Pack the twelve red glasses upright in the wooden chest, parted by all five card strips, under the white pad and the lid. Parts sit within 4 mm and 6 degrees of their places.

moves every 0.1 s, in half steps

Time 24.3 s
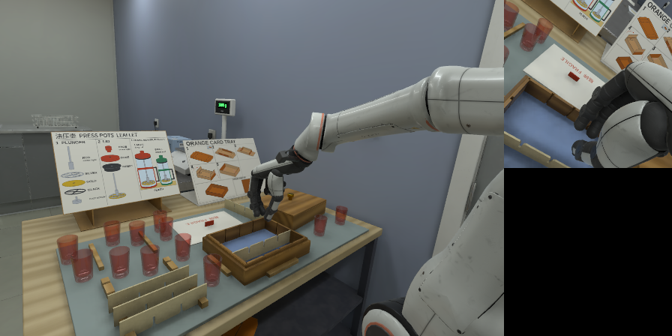C513 R514571426496600505436494577012t521550677i533583678m509584678r486557593l469555584e575494305

R487484536500532500500
R490488537500534500500
R488494542500534500500
R485496550500536500500
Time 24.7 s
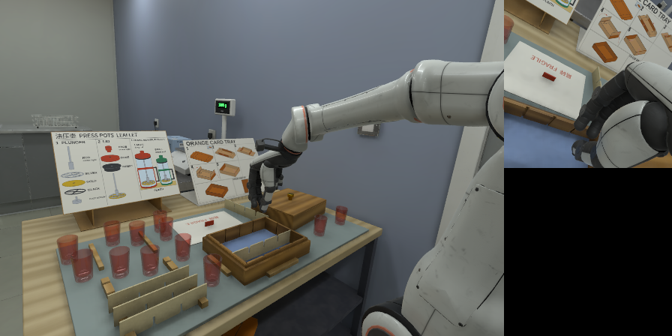C513 R511568435497600504457495590012t521550677i533583678m509584678r486557593l469555584e574493311

R481498556500536500500
R480500561500536500500
R481500563500536500500
R481500563499536498500
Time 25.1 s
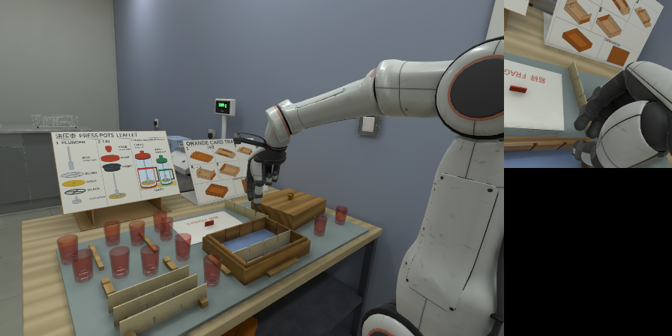C513 R507568448497600503484497599012t521550677i533583678m509584678r486557593l469555584e569491324

R481500563499536498500
R481502563502536499500
R483502562502536499500
R482502560499534498500
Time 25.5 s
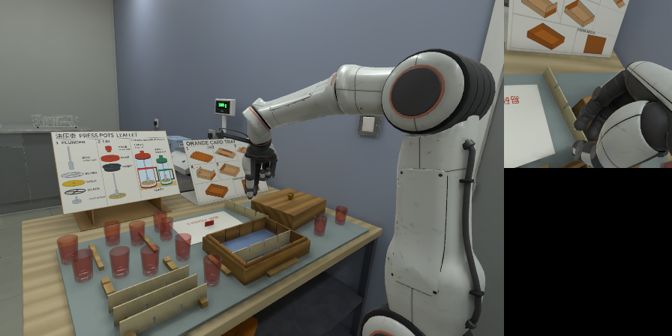C513 R503568462498600503512498599012t521550677i533583678m509584678r486557593l469555584e560492340

R482500560499534498500
R482500560500536500500
R483500557500536500500
R484502553499534498500
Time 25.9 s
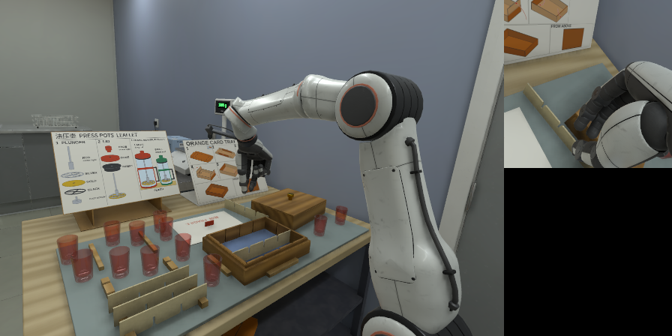C513 R499568475499600501538499592012t521550677i533583678m509584678r486557593l469555584e549497355

R487504545499534498500
R490508537500534500500
R491518539500532500500
R489532544499526498500
